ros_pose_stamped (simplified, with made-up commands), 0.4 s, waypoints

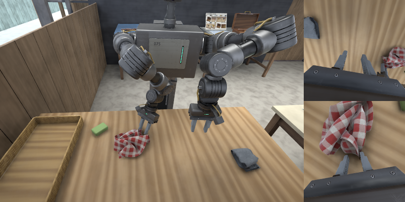R 390 -120 32, 34 -28 -90, -62 -78 0, 34. L 519 130 201, 0 1 -100, 0 -100 -1, 43. Base. Camera 966 -69 683, -79 -1 -61, -4 100 3
right_pose: {position: {x: 0.3904, y: -0.1201, z: 0.0319}, orientation: {x: 0.920, y: -0.321, z: 0.212, w: 0.077}}
right_gripper: {position: 0.0338}
left_pose: {position: {x: 0.5195, y: 0.1302, z: 0.2009}, orientation: {x: -1.000, y: -0.002, z: 0.000, w: 0.004}}
left_gripper: {position: 0.0435}
base: {forward: 0.0000, left: 0.0000, turn_left: 0.000}

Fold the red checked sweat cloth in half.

right_pose: {position: {x: 0.3873, y: -0.1301, z: 0.0244}, orientation: {x: 0.920, y: -0.321, z: 0.213, w: 0.076}}
right_gripper: {position: 0.0000}
left_pose: {position: {x: 0.5195, y: 0.1300, z: 0.2010}, orientation: {x: -1.000, y: -0.002, z: 0.000, w: 0.004}}
